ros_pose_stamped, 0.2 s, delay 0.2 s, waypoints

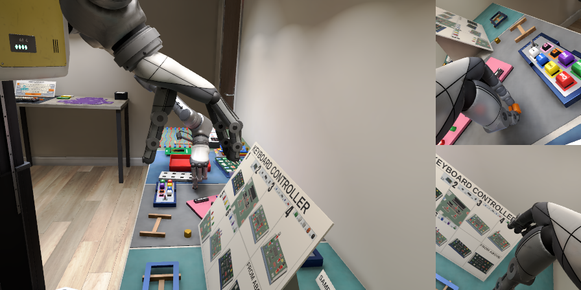R 626 -259 342, 4 2 -100, 91 41 5, 104, tips 9 -10 133, 25 112 135, 7 113 135, -11 113 131. L 472 307 25, 1 -5 -100, -31 95 -5, 3, tips 16 -35 134, 18 -62 136, 7 -47 74, -11 -44 66. Base. Camera 753 -665 480, -20 94 -28, 97 22 6
right_pose: {position: {x: 0.6256, y: -0.2595, z: 0.3425}, orientation: {x: 0.544, y: 0.839, z: 0.021, w: 0.012}}
right_gripper: {position: 0.1037}
right_thumb: {thumb_x: 0.0088, thumb_y: -0.0100, thumb_z: 0.1331}
right_index: {index_x: 0.0249, index_y: 0.1123, index_z: 0.1349}
right_middle: {middle_x: 0.0065, middle_y: 0.1127, middle_z: 0.1353}
right_ring: {ring_x: -0.0114, ring_y: 0.1131, ring_z: 0.1313}
left_pose: {position: {x: 0.4724, y: 0.3074, z: 0.0255}, orientation: {x: -0.158, y: 0.987, z: -0.025, w: 0.004}}
left_gripper: {position: 0.0032}
left_thumb: {thumb_x: 0.0160, thumb_y: -0.0349, thumb_z: 0.1342}
left_index: {index_x: 0.0175, index_y: -0.0616, index_z: 0.1357}
left_middle: {middle_x: 0.0072, middle_y: -0.0469, middle_z: 0.0737}
left_ring: {ring_x: -0.0109, ring_y: -0.0435, ring_z: 0.0661}
base: {forward: 0.0000, left: 0.0000, turn_left: 0.000}

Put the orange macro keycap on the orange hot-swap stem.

right_pose: {position: {x: 0.6256, y: -0.2594, z: 0.3424}, orientation: {x: 0.544, y: 0.838, z: 0.025, w: 0.014}}
left_pose: {position: {x: 0.4540, y: 0.2922, z: 0.0632}, orientation: {x: -0.160, y: 0.987, z: -0.028, w: 0.005}}
left_gripper: {position: 0.0000}
left_thumb: {thumb_x: 0.0164, thumb_y: -0.0402, thumb_z: 0.1329}
left_index: {index_x: 0.0180, index_y: -0.0566, index_z: 0.1339}
left_middle: {middle_x: 0.0071, middle_y: -0.0468, middle_z: 0.0734}
left_ring: {ring_x: -0.0109, ring_y: -0.0440, ring_z: 0.0655}
